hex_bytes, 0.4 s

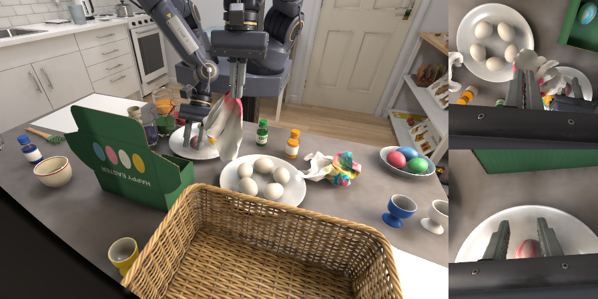R -102 410 586, -20 84 -50, -93 0 37, 35. L 26 198 486, -5 98 -17, -97 0 24, 2. Base. Camera 454, 0 59 81, 100 1 0

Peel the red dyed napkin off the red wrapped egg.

8357F679D80D7707ED9BF74D38F7948468136CCF90800800800
